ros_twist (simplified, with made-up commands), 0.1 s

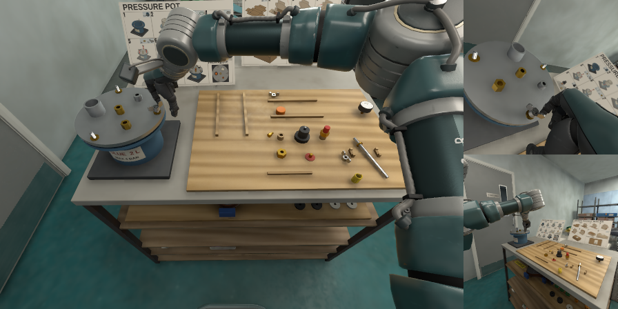R 570 169 179, 1 0 -100, 69 73 1, 31, tips 15 16 124, 15 80 126, 7 43 74, -10 40 66, -22 39 60. Base. Head 0 52. Camera 130 0 538, 62 0 -79, 0 -100 0

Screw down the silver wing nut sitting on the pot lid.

twist: {linear: {x: -0.091, y: -0.006, z: -0.007}, angular: {x: 0.02, y: 0.07, z: 0.00}}
gripper: {position: 0.030}
thumb: {thumb_x: 0.000, thumb_y: 0.000, thumb_z: 0.000}
index: {index_x: 0.000, index_y: 0.000, index_z: 0.000}
middle: {middle_x: 0.000, middle_y: 0.000, middle_z: 0.000}
ring: {ring_x: 0.000, ring_y: 0.000, ring_z: 0.000}
little: {little_x: 0.000, little_y: 0.000, little_z: 0.000}
cmd_vel: {linear: {x: 0.000, y: 0.000}, angular: {z: 0.00}}
head: {pan: 0.00, tilt: 0.00}
